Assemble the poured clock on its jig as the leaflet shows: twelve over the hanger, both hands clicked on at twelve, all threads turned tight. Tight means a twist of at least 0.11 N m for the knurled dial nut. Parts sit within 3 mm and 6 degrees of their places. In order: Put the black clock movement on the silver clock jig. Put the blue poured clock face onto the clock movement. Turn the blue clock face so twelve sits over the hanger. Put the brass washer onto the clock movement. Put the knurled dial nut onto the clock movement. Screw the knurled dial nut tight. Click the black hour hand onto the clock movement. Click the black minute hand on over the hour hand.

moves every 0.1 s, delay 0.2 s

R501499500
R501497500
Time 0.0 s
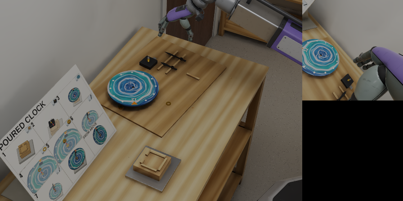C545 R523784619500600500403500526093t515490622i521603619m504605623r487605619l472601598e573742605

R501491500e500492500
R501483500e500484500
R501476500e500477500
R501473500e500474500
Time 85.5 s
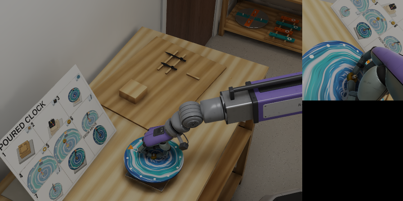C545 R504831513500600499401500511000t517532605i519562603m507532571r492528565l483531557e557776517

R501500501500507500500
R501501501500513500500
R501501501501519499500
R501501500501523499500i501492497
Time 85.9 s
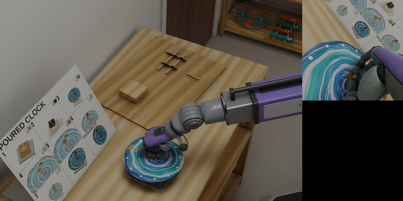C545 R505831513499600499401499515000t517532605i519562603m507532569r492529564l483531556e558776516

R501501500500526500500
R501501500500526500500
R501501501501526499500
R501501501501526499500
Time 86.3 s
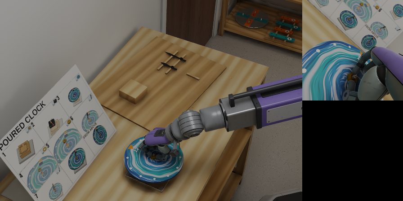C545 R505831513499600499411500545000t517532605i519562603m507532569r492529564l483531556e556776509

R501501501500526499500i500493498
R501501500500526500500t504506495i499497499m500500502l500500502
R501501501500527499500t504503496i499499500m500500504r499500500l500500504
R501501501500527499500t504504496m500501505r499500502l500500505
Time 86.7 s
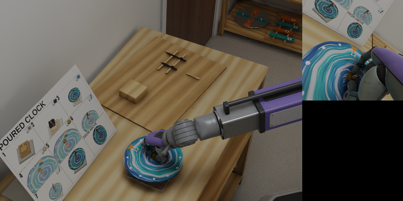C545 R505830513500600500433500574000t516532605i520562603m507532569r492529564l483531556e551776501

R501502501500526499500
R500502501500526499500t502505496i500498501m500501503
R500502501500526499500
R500502501500526499500t502506496i500496501m500499500l501500501
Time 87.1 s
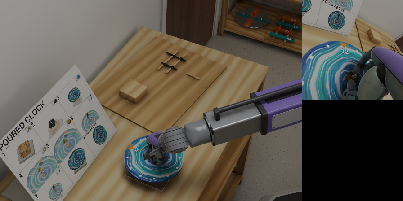C545 R505830512499600500465500594000t518533604i519562602m507533574r492529567l483531559e543776495

R501502501500527499500
R501503501500525499500t503508494i500494499m500500498r500500497l501500500
R500503501500519499500
R500503502500514499500t504509493m500500497l501500499
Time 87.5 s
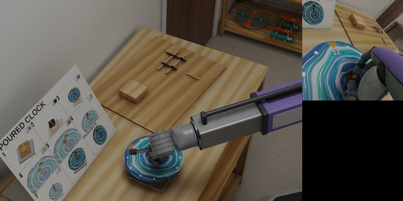C545 R505830512499600500502500600000t516533604i519562603m507533575r492529568l483531560e533776491

R501503502499510499500t505510493i501493498r500500497l501500499
R500499501500500500500
hold
R500500501i501493498m500500498r500500497l500500499
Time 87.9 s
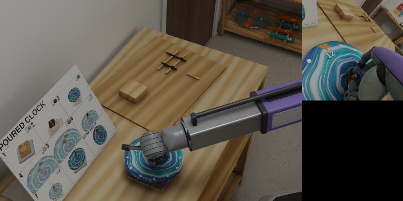C545 R505830512499600501523500597000t515533604i519562603m507533572r492529566l483531558e527776491

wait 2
R500499501t504509495i501494498
R500498501t502504497i500497499r499500500
Rt499500500i500500499m500500501r500500501
Rt499499500i500501500
hold
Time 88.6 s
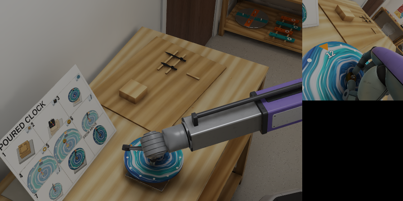C545 R505830512499600501519499598000t517533604i518562604m507533570r492529564l482531556e528776490

Rt500498500i500502500
R501499501t500495501i499504501m500500505r500500503l500501504
R501497501t501495501i499504501m500502509l500500505
R501491501t501497500m500502509r499501509l500501510
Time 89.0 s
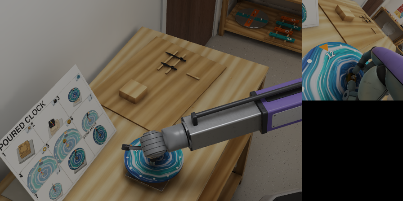C545 R505830512499600501520499598001t517532604i518564604m507533571r492529565l483531557e528776491

R502484505t501500499i500500501l500500505
R504480518500501500500i500499500m500501503r499501505l500500506
R506481533500503500500m500501503r500501503l500500504
R509489549500505500500t500501500r500501503
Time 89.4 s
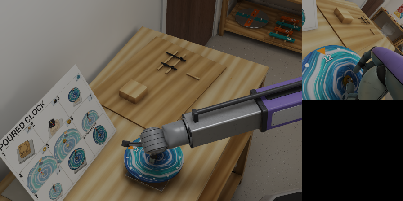C545 R505825514499600501520499598008t518528604i518567605m507534580r492530573l482531565e528773491

R511497561500506500500m499501503r500501503
R511501565501506500500m499501503l500501502
R510501564501506500500m500501503
R511500565501506499500m500501503l500501502
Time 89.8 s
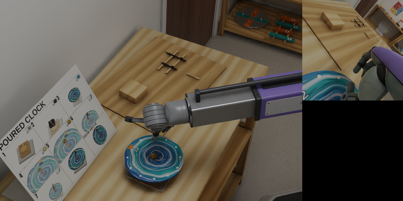C545 R508822535499600500527500596007t518529604i518567605m506535583r492531577l482531568e530769508

R511500565501506499500
R511500565501506500500
R511500565501506500500
R511500566501506500500m500500501
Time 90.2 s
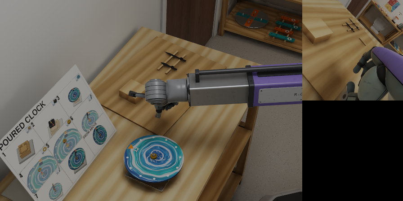C545 R512822562500600501535499594007t518529604i518567605m506536586r492531578l482532570e531769531

R510501565501507500500
R511501565501507500500
R511500564501506500500
R511500564502506499500
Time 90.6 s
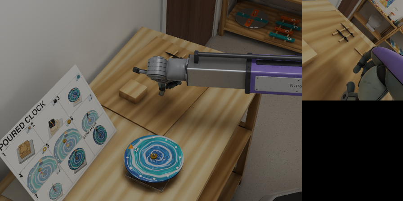C545 R516823590501600501544499590007t518529604i518567605m506536587r492531578l482532570e532770555

R510500564502506499500
R510500565501506500500
R510503562501506500500
R509510554501505500500
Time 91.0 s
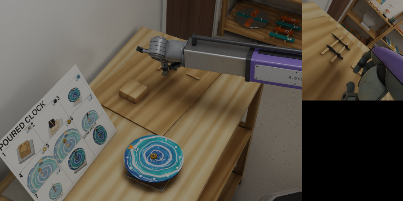C545 R520823617502600502552497586007t518529604i518567605m506536587r492531578l482532570e532771578

R507519542501503500500
R504528528501502500500
R503532517
R502527509
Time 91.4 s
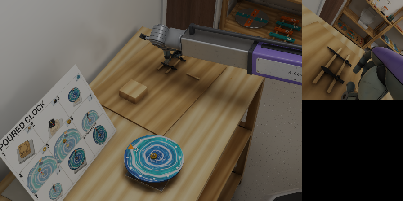C545 R523829638502600502557497582007t518529604i518567605m506536587r492531578l482532570e532775599

R502516504
R501507502
hold
hold
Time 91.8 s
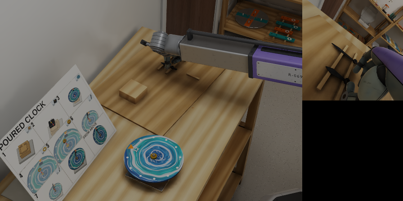C545 R524839641502600502557497582007t518529604i518567605m506536587r492531578l482532570e531784603

hold
hold
hold
R500499499
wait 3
R502505500
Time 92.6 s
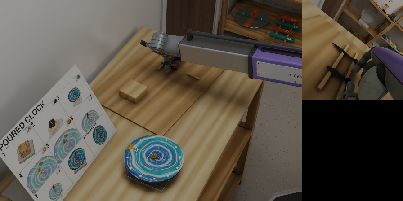C545 R523839641502600503557497582007t518529604i518567605m506536587r492531578l482532570e531785603

R502510500
R502511500
R501508500
R501504500
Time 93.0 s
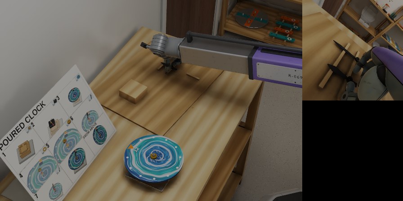C545 R524842641502600502557497582007t518529604i518567605m506536587r492531578l482532570e531787603

R501501500
hold
Rt500503500i501497500
Rt500505500i501495500
hold
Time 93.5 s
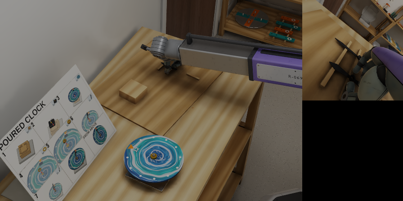C545 R524844641502600503557497582007t518529604i518566605m506536587r492531578l482532570e531789603

Ri500495499
Ri500495499
Rt500501500i501495499
Rt500502500i501495499
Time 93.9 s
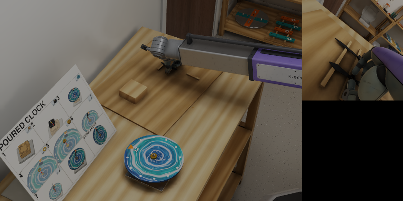C545 R524844641502600502557497582000t518534604i519561605m506536587r492531578l482532570e531789603

Rt500499499i500499499
Rt500502498i500498498m500500498r500500498l501500499
Rt500503498i500498498m500498496r500499496l501500497
R501497500t501504498i501496498m500498496l502499496
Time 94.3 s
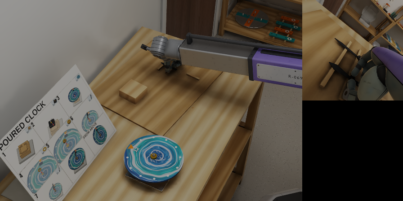C545 R524844641502600502557497582000t518534604i519557604m506536587r492531578l482532570e531789603

R501491500t500503499m500498496r500499496l502499496
R501487500t500501499i501496498m500498496r500499496l501499496
R501486500m500499496r500499496
R501489500m500499496r500499496
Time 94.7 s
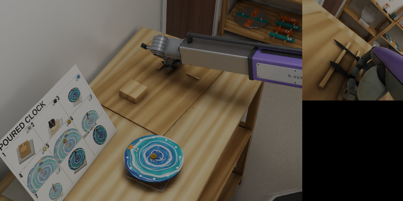C545 R524842641502600502557497582000t518536604i519558604m506534582r492530574l483531565e532788603

Rr500500497l501501499
hold
hold
R500492498m500500499r500500497
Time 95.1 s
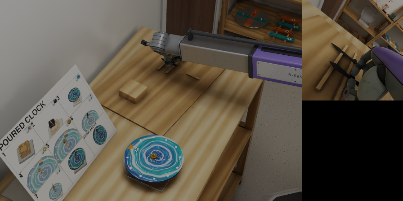C545 R524838641502600502557497582000t518535604i519558604m507533578r492529571l483531562e532784603

R500482495
R499468489
R498460481
R495465463500499501500t499502498m500500499
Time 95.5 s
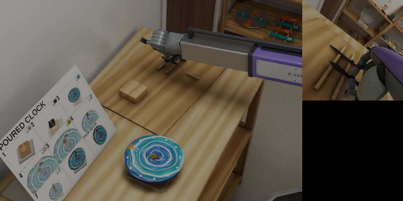C545 R524833640502600503557497582000t518535604i519558604m507533577r492530570l483531562e532782602

R492478446500498500500t499503498m500500498r500500497l501500500
R490489436500498500500i501495497m500500497r500500496l500500499
R490497435499498500500t500504497i501494497m500499496l500500497
R491500434499498500500m500499496r500499496
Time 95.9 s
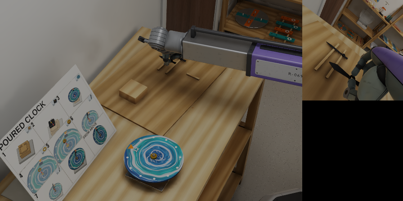C545 R521821622502600503556496583000t518536604i519558604m507533576r492530569l483531561e531770589

R491500434499498500500t500505496i501493496m500500496r500500496l501500498
R490500435499498501500
R490500434499498501500r499500497l501500499
R490500434499497500500
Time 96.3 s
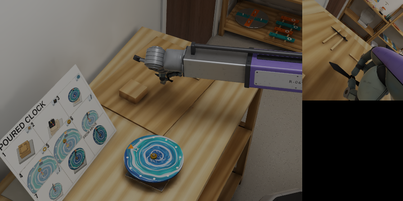C545 R517821595501600503553497584000t518536604i519558604m507533571r492529565l483531558e530769565

R490500433
R490501434498498500500
R490500434498498500500
R490500435499498500500
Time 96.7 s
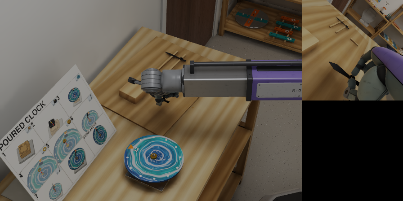C545 R513821566501600503551497586000t518536604i519558604m507533571r492529564l483531557e527769541

R490500434499497501500
R490500435
R490500436498498500500
R491502439498498500500
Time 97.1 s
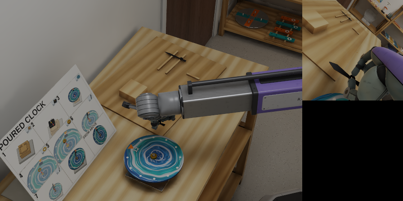C545 R509821539500600503547498588000t518536604i519558604m507533571r492529564l483531557e524769517

R492504447499498500500
R495507465
R497509482
R500507493
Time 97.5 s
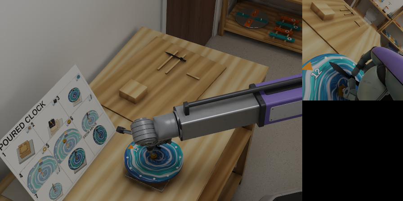C545 R505822515500600502545498589000t518536604i519558604m507533571r492529564l483531557e521770495

Rt500503497i501495497m500500499
Rt499501498i500497498m500500501r500501500l501500502
R500499501i500496498m500500503r500501501l501500503
Rm500500505r500501502l501500504
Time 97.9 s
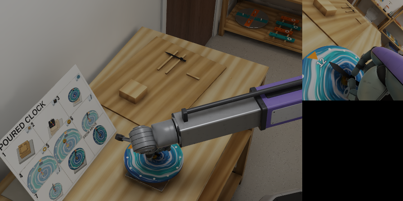C545 R505825511500600502545499589000t518536604i519558604m507533570r492529564l483531557e520772491

Rr499500502l501500504
R501499501
hold
hold
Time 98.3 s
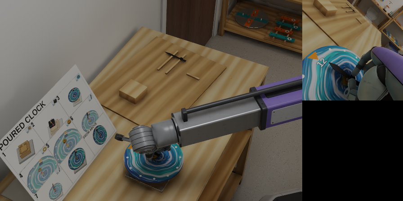C545 R505825512500600501545499589000t517536604i519558604m507533575r492529568l483531560e520772491

R500499503
R500500504
R500503503
R501506501
R501505501t500501499m500500502r500501500l501500502
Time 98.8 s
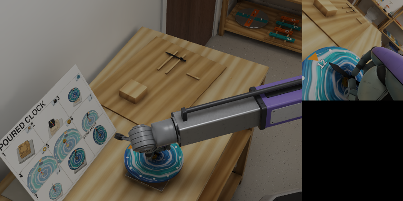C545 R504825512500600501545499589000t517536604i519558604m507533575r492529568l483531560e520772492

R501503501
R501501501
R501502500
Rm500501500r500500498
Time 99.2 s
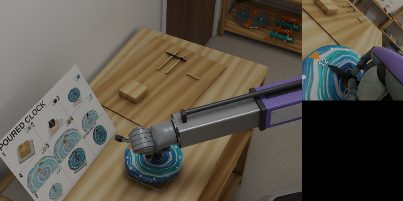C545 R504827512500600501545499589000t517536604i519558604m507533576r492530569l483531561e520774492

R501500501
hold
hold
R501499501500496500500
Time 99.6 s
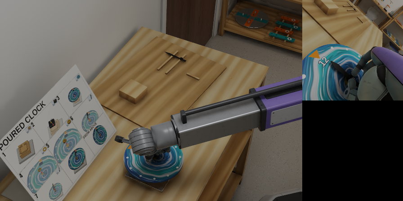C545 R504828512500600501545499589000t518536604i519558604m507533576r492530569l483531562e520775492

R501500501500494500500
R501504501500495500500
R501509500
R501509500t500502499i501496498
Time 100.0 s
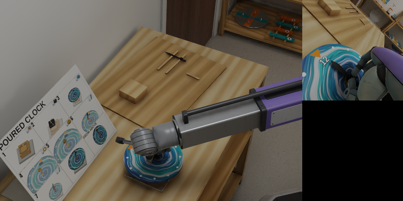C545 R504828513500600502540499592000t518536604i519558604m507533576r492530569l483531562e521775491

Rt500503498i501495498m500499498r500499497l501500499
Rt500504498m500499497r500499496l500500498
Ri501494498m500499496l500500497
R500506501t500505498i501493498m500500496r499500496
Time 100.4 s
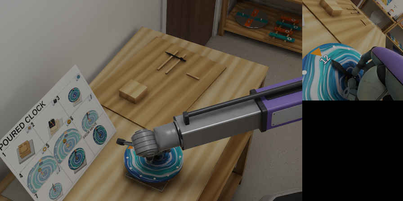C545 R505829512500600502539498592000t518536603i519558603m507533576r492530568l483531561e521776491

R500502501499500500500r499500496l501500498
R500498501t500504498i501494498r500500498l501500499
R500498501t500501499i500498499m500500501r501500500l500500501
R500498501t500500499i500501499m500500502r500500502
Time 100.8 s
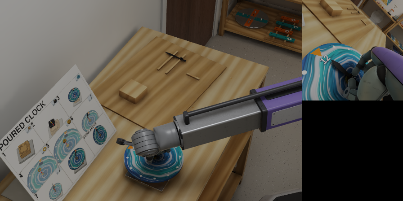C545 R505829512499600501539499592000t518536604i519558603m507533571r492529565l483531557e521776491

Rt500499499
Rt500498500i500501499
Rt500498500i500502500
Rt500496500i499504501m500501503r500500503l500500503
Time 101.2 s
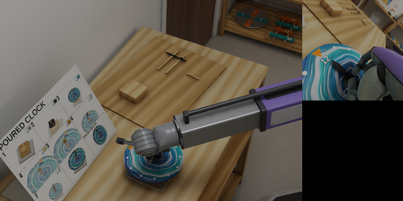C545 R504828512500600501539499592000t518535603i519559603m507533573r492529566l482531559e521775491

Rt500496500i499505502m500502505r500502505l500501506
Ri499505502m500502509r499501506l500501505
Rm500502506r499502505l501500506
Rl500500505
Rm499501503r500501503l500501505
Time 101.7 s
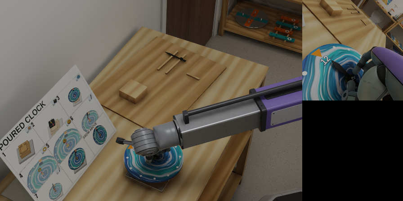C545 R504828512500600501539499592003t518531603i518564604m507534578r492530571l482531563e521775491

Rm499501503r500501503l500502504
Rl500501502
Rm500501502r500500502l500501502
R501498501t500498500i500501500m500500502
R501492501m500500502
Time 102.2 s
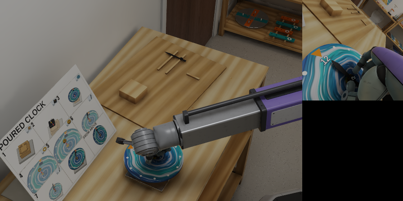C545 R504828512500600501539499592005t518531603i518566605m506536584r491532577l482532569e521775491

R502486504
R505485518500501500500m500500501l501500501
R509488536500502500500
R512493551500502500500
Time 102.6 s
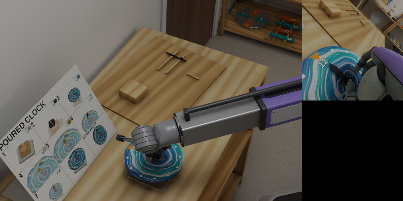C545 R505825514500600501539499592007t518529603i518566605m506536586r491532578l482532570e522773492

R514497560500502500500
R515499563501503500500
R515499565501503500500
R514499564501503499500
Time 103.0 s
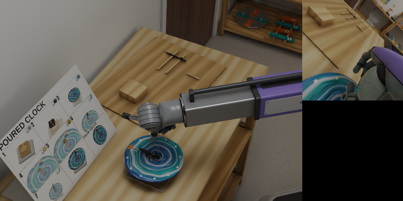C545 R509822536500600501542500591007t518529603i518567605m506536586r491532578l482532570e525770509

R514500564501503500500
R515500564501503500500
R515500564501503500500
R515499564501503500500
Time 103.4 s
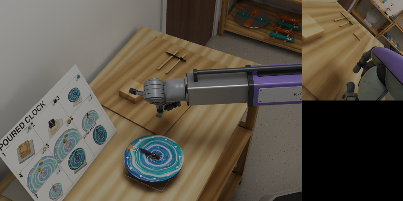C545 R515823562500600501546499589007t518529603i518567605m506536586r491532578l482532570e530770532

R514499564501502500500
R514499564501502500500
R514500564501503500500
R514500563502503500500
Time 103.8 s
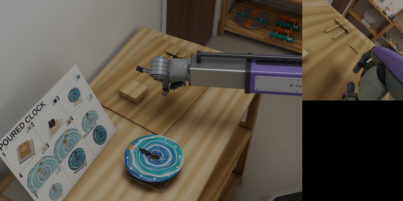C545 R520823590501600501549499587007t518529603i518567605m506536586r491532578l482532570e534770555

R515500564502503500500
R515499564501503500500
R514499564501503500500
R514499564501503499500
